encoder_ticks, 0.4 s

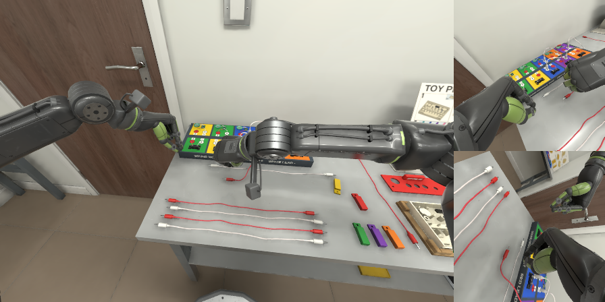R joints 98 27 -96 113 61 -53 10, 468 34 85, 47 -10 -88, 18 98 -1, 0, tips 14 40 123, 18 51 125, 6 44 68, -10 41 61, -21 40 55. L joints 92 67 -79 116 89 -59 45, 468 188 143, -8 -38 -92, -97 23 -1, 0, tips 14 -38 124, 19 -48 125, 6 -44 69, -10 -41 60, -22 -40 55. Torso joints 243. Base. Head 6 42. Camera 105 10 469, 74 7 -67, 10 -100 0
3159,2352,959,3338,2741,1447,2162,0,14,40,123,18,51,125,6,44,68,-10,41,61,-21,40,55,3090,2809,1151,3365,3055,1380,2562,0,14,-38,124,19,-48,125,6,-44,69,-10,-41,60,-22,-40,55,243,0,0,2048,2113,2526

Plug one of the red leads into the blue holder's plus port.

3120,2369,984,3340,2714,1443,2272,0,14,34,124,17,59,126,6,43,72,-10,41,63,-21,40,57,3080,2785,1142,3384,3008,1389,2621,0,15,-40,122,18,-50,125,6,-44,69,-10,-41,60,-20,-40,56,243,0,0,2048,2113,2526
